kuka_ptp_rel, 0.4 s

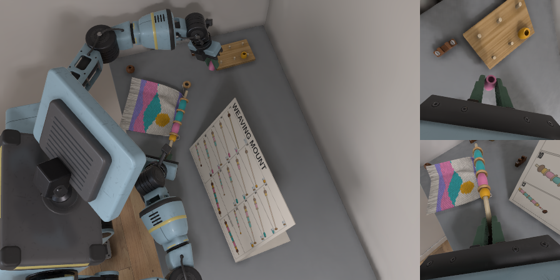R joints 109 3 -86 109 -133 64 44, 417 194 45, 30 64 -71, 91 -42 1, 10. L joints 129 61 -96 63 -83 73 51, 636 533 60, 29 -8 -95, 72 -63 28, 23. Torso joints 307. Base. Camera 407 -418 1440, 11 42 -90, 98 -18 3

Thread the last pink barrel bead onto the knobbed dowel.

R: GRIP(0.0)
L: PTP_REL {A1 -2.56, A2 4.09, A3 3.18, A4 3.50, A5 12.51, A6 7.50, A7 2.79}
L: GRIP(0.3)
